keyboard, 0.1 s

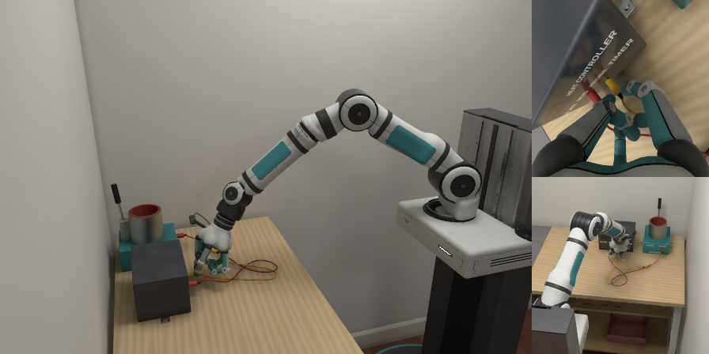R -199 726 1103, -46 85 -25, 87 49 6, 39, tips 0 28 100, 15 -5 146, 16 22 108, -16 21 108, -15 -5 147. Base. Camera 773, 0 37 93, 100 1 0

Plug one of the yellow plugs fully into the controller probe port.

> d1 f1 q2 x1
